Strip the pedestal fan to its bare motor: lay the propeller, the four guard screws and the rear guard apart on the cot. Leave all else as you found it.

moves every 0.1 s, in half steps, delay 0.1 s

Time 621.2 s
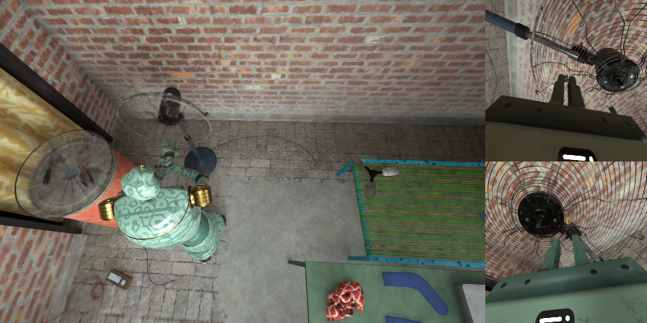C566 R354843448503502600585552496024e418840362 L338884439516512598494401514009e291843334

R487486501509498583500e486500492 L502540477500506537500
R500498500503498601500 L503540475500506537500
R501500498501498604500 L502538474500506537500
R501498498501498604500 L500538476500506537500
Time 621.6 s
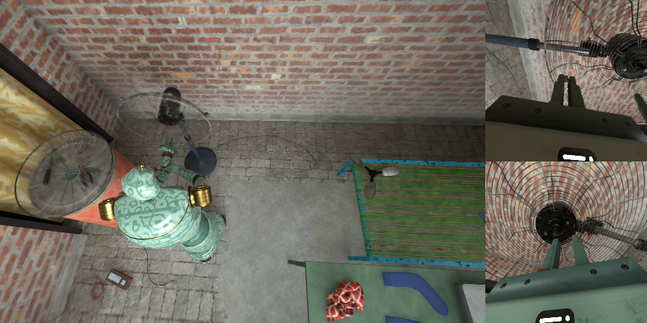C566 R352841448503499600533594500024e415841359 L338893434516517597522403513009e292844333

R501498498502498603500 L502538477500504537500e510502500
R501500498502498603500 L503540475500504537500
R501500498501496604500 L500540476500506537500
R498500499502496606500 L500540476500506537500
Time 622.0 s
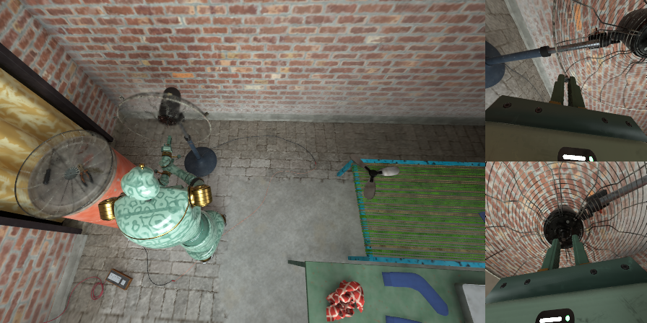C566 R352841448503499600466594502024e413842355 L338900429515520597546412512009e294844333

R500500500502498606500e495502494 L500538476500506537500
R501500498501498604500e498500499 L500538476500506537500
R501498498501498604500e502500501 L501536478501504536500
R498498499501498604500e500500500 L502522487502502521500
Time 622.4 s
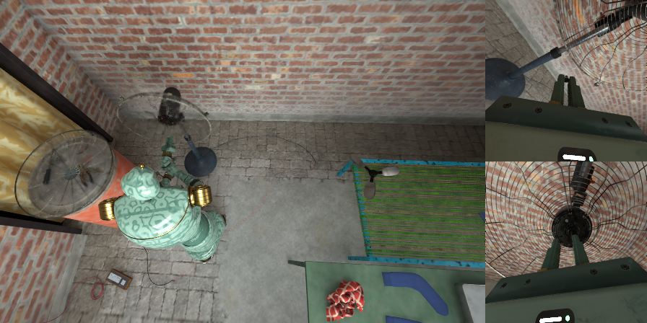C566 R352841448502499600406533503024e411843352 L338910423512524596571430509009e298846331

R500500500501498604500e502500504
R500500500501498604500
R500498500502498596500e503500502
R500498497502498561500
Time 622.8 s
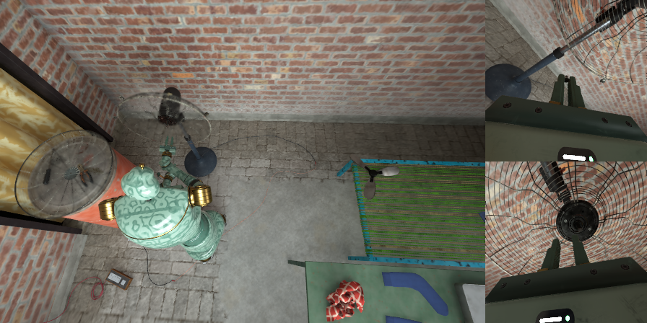C566 R352841448503499600409459502024e411843353 L339911423512524596573433508009e299847331

hold
hold
R500498500500500500500
hold
Re509494514
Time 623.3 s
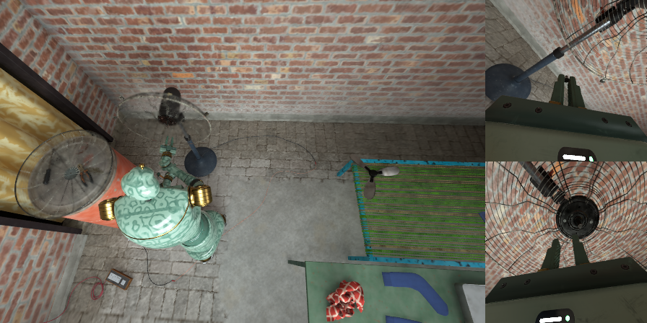C566 R352841448502498600413450501024e411843353 L339911423512524596573432508009e299847331

Re517490525
hold
hold
hold
